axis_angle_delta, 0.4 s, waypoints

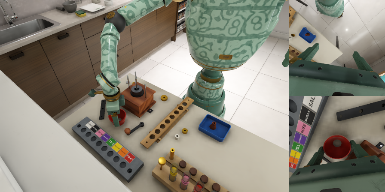R 428 -484 38, 2 1 -100, -98 -22 -2, 84. L 362 181 308, 0 1 -100, 0 100 1, 110. Base. Camera 917 -271 654, -71 -12 -70, -13 99 -4

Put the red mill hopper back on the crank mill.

right position: 0.0 0.0 0.1; gripper: 7.4
left position: 0.0 0.0 0.0
base: 0.0 0.0 0.0
